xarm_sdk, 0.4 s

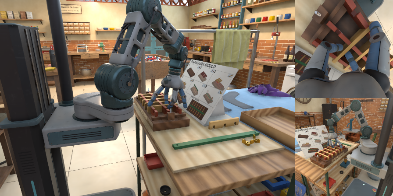R 427 81 865, -16 -1 -99, -5 100 0, 14, tips 0 -16 157, 99 0 155, 0 17 157, -98 0 156. Base. Camera 123 -736 1187, 22 92 -31, 97 -23 -1
arm.set_servo_cartesian([426.7, 81.0, 865.1, -180.0, -9.2, -177.3])
arm.set_gripper_position(75)
arm.move_thumb(0.0, -16.3, 156.8)
arm.move_index(99.3, 0.0, 155.0)
arm.move_middle(0.0, 16.8, 157.1)
arm.move_ring(-98.0, 0.0, 155.6)
base.move(0.0, 0.0, 0.0)

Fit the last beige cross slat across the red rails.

arm.set_servo_cartesian([428.7, 80.8, 870.3, -179.8, -9.0, -177.6])
arm.set_gripper_position(111)
arm.move_thumb(0.0, -19.8, 156.9)
arm.move_index(121.4, 0.0, 140.5)
arm.move_middle(0.0, 19.6, 157.2)
arm.move_ring(-122.4, 0.0, 139.8)
